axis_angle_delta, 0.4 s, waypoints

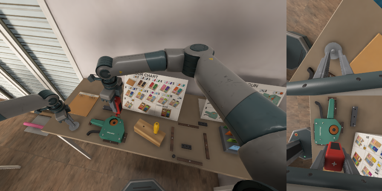R 526 120 226, 0 0 -100, 93 -36 0, 42. L 541 449 46, 0 0 -100, 88 48 0, 28. Base. Camera 135 0 763, 65 -4 -76, -6 -100 0

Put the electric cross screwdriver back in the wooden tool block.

right position: -3.0 -9.3 5.8; rotation: 0.02 0.03 -1.00 10.6; gripper: 3.2
left position: 0.0 -0.1 0.0
base: 0.0 0.0 0.0
